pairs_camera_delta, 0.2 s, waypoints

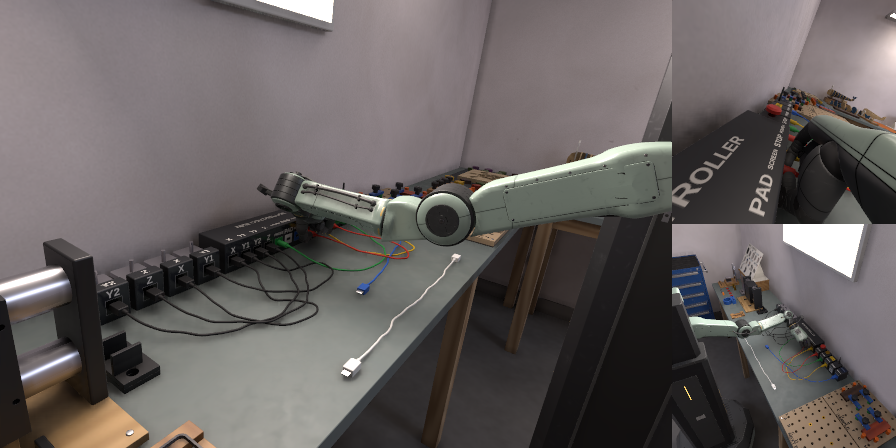R -70 34 1121, -15 73 66, 63 -44 63, 0, tips 16 45 126, 24 69 130, 8 54 76, -13 51 67. Base. Camera 425, 9 -94 -33

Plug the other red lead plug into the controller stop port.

position x=+0 y=+0 z=+2 rotation rx=-2.2 ry=-0.1 rz=-3.4 grip=+1 thumb thumb_x=+10 thumb_y=+22 thumb_z=-12 index index_x=+5 index_y=-21 index_z=-14 middle middle_x=+0 middle_y=+0 middle_z=+1 ring ring_x=+0 ring_y=+0 ring_z=+0 | base forward=+0 left=+0 turn_left=+0.0
